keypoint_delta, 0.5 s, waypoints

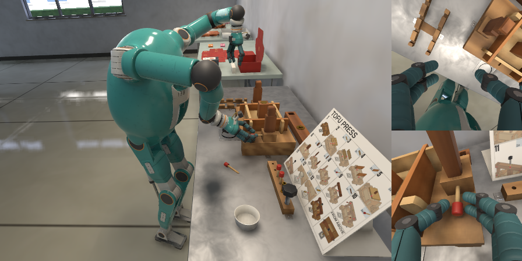R 228 576 928, 86 49 9, -2 22 -98, 21, tips 0 -20 145, 12 17 146, -12 20 147. L 198 350 1311, 1 100 0, 43 0 -90, 56, tips 0 37 146, 12 -36 147, -12 -36 146. Base. Camera 1418, -2 51 86, 100 5 0

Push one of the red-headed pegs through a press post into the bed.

R489500500500499506500501495t500497500i500504501m500502500 L500500500502500496498500504t500501500i500500500m500500500 B500500500
